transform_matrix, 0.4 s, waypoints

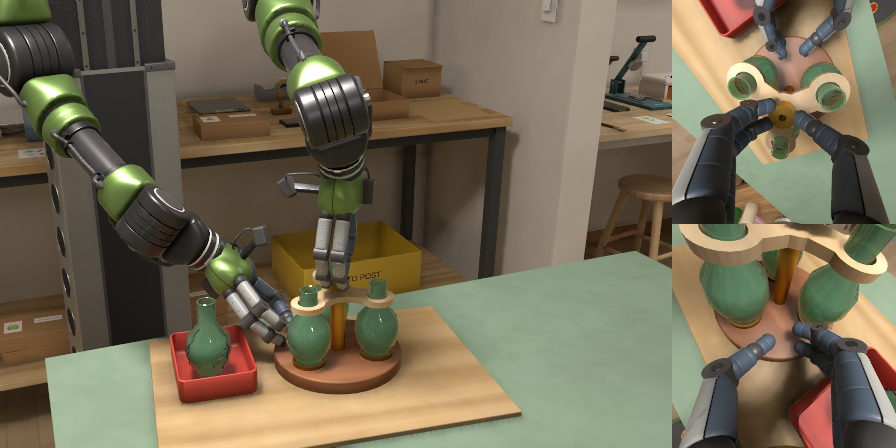R 569 28 45, 68 42 -61, 66 -71 25, 19, tips 0 -18 146, 12 18 147, -12 18 147. L 623 80 136, 7 -9 -99, -67 73 -11, 19, tips 0 19 144, 12 -17 146, -12 -18 146. Base. Camera 1417 -418 561, -79 49 -35, 53 85 1
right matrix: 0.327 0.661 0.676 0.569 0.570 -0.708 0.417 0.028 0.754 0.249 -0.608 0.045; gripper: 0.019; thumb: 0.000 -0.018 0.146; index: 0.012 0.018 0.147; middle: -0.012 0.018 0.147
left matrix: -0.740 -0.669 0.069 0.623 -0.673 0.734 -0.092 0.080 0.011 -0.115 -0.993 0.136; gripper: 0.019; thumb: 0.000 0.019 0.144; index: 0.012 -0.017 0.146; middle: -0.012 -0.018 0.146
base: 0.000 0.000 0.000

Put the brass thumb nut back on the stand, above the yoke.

right matrix: 0.331 0.660 0.674 0.568 0.577 -0.707 0.409 0.028 0.747 0.253 -0.615 0.039; gripper: 0.027; thumb: 0.000 -0.026 0.148
left matrix: -0.956 0.291 -0.037 0.625 0.293 0.950 -0.104 0.080 0.005 -0.110 -0.994 0.136; gripper: 0.006; thumb: 0.000 0.008 0.140; index: 0.012 -0.009 0.144; middle: -0.012 -0.010 0.144
base: 0.000 -0.001 -0.001
